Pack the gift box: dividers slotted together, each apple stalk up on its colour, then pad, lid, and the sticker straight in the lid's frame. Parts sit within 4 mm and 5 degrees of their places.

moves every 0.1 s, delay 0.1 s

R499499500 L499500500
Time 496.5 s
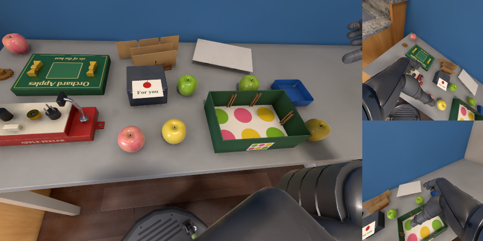C556 R578532319439568542557500582096t515488623i521606624m504606625r487607622l472604602e629556236 L434523294568559544571465439096t515512623i521394624m504394625r487393622l472396602e375537216 E469547

R499497500e500495494 L499497500
R500490499e499483485 L500489499e503495503
R501482498501500500500e500471480 L501481498501500500500e505490504
R500475498e502462480 L501475498e506484503
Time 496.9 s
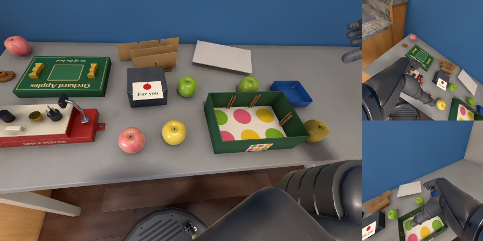C555 R577531320439567542557500582096t515488623i521606624m504606625r487607622l472604602e628555235 L433522295568559544571465438096t515512623i521394624m504394625r487393622l472396602e375538217 E469547

R500471499e503457484 L500470499e507478502
R499472500e503459488 L499472500e506478502
R499477501e503467491 L498479501e505482500
R498481501e503471493 L498482501e505484499
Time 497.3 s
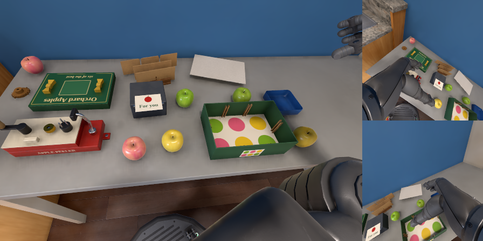C553 R574531325439567542556499583096t515488623i521606624m504606625r487607622l472604602e626550234 L430522299567559545571466439096t515512623i521394624m504394625r487393622l472396602e374541223 E469547

R498479501e503469493 L498480502e505482499
R499479501e503468493 L499480502e505482499
R499478502e503466493 L498480502e505482500
R498479502499500500500e502464492 L498480502e505482500
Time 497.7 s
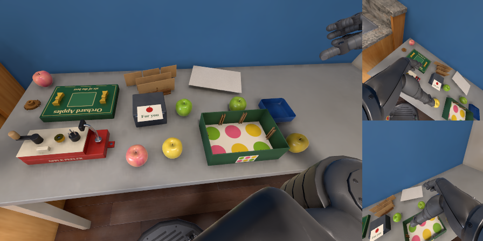C551 R572533329439567542556499583096t515488623i521606624m504606625r487607622l472604602e625547236 L428524303567559545571466439096t515512623i521394624m504394625r487393622l472396602e374544226 E469547

R498482502e501465491 L498483502499500500500e504485500
R498489502e500473491 L498491502e503491501
R498495502e499485493 Le501499501
L498501502
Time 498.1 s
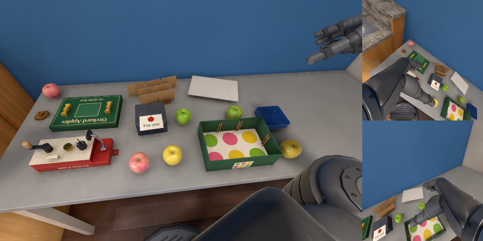C549 R569536333439568541556500583096t515488623i521606624m504606625r487607622l472604602e624543236 L425528307567559545571465439096t515512623i521394624m504394625r487393622l472396602e374548230 E469547

R498500501 L498500501
hold
hold
E501500
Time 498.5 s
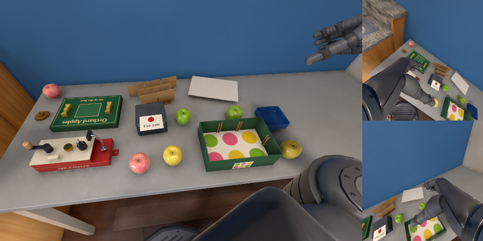C549 R569536333439567542556500583096t515488623i521606624m504606625r487607622l472604602e623542235 L425528307567559545571465439096t515512623i521394624m504394625r487393622l472396602e374548230 E469547

E516499
E545498
E576496
E597495
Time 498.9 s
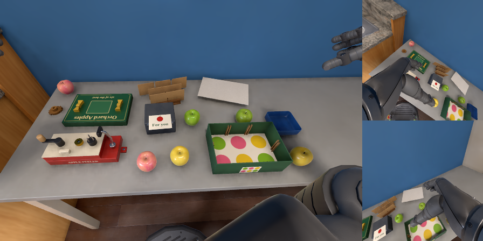C549 R579536325444567548564500576096t515488623i521606624m504606625r487607622l472604602e623542222 L434528314571559537564465432096t515512623i521394624m504394625r487393622l472396602e374548243 E475547

E599495
E581496
E549497
hold
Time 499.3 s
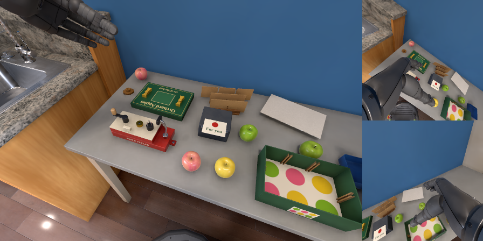C548 R610537288466567566589500546096t515488623i521606624m504606625r487607622l472604602e611542175 L471528333580559507533465412096t515512623i521394624m504394625r487393622l472396602e389548290 E497546

hold
hold
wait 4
Rr500497501
Ri501500500m501500500r500476499l501488505
